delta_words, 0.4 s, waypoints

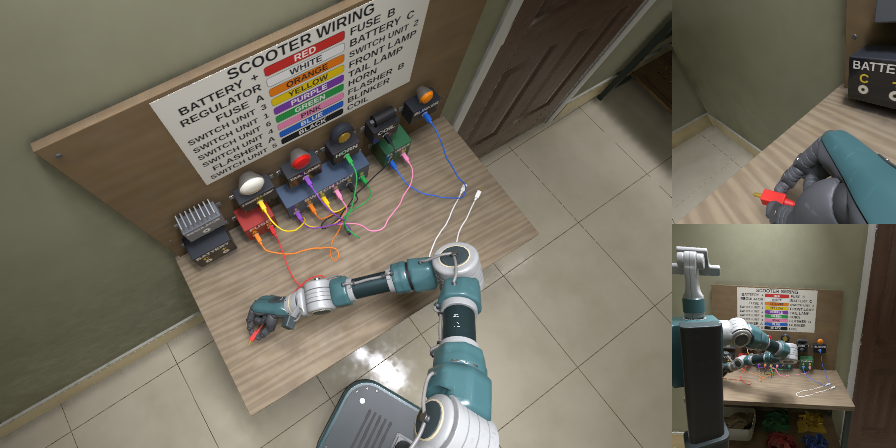R -210 1078 89, -38 69 -61, -84 1 54, 0, tips 17 37 124, 16 59 126, 7 45 63, -10 42 56, -22 41 51. Base. Camera 1127, 0 94 34, 100 0 0

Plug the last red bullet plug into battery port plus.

R right 5 up 35 away 10 tipnear 2 cw 22 tipright 2t502517494i503482493m500500500r499501499l500501499 B500500500
